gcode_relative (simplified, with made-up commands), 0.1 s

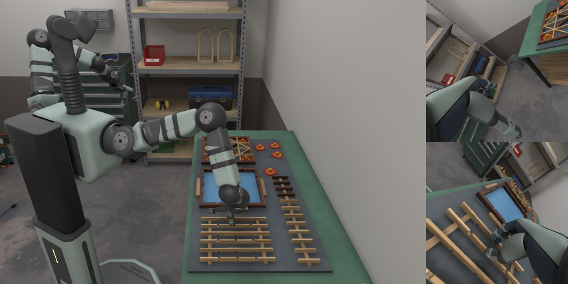R 196 -531 52, 0 0 -100, 87 49 0, 17, tips 13 25 105, 20 54 105, 5 54 105, -9 34 56. L 483 183 253, 0 0 -100, -100 0 0, 81, tips 13 10 103, 18 -89 104, 3 -89 105, -11 -90 102. Base. Camera -571 -876 834, 77 42 -48, 49 -87 1

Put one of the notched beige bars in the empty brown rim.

T1 G91 G1 X-0.1 Y-0.5 Z-5.0 A0.0 B0.1 C0.5 S16.3
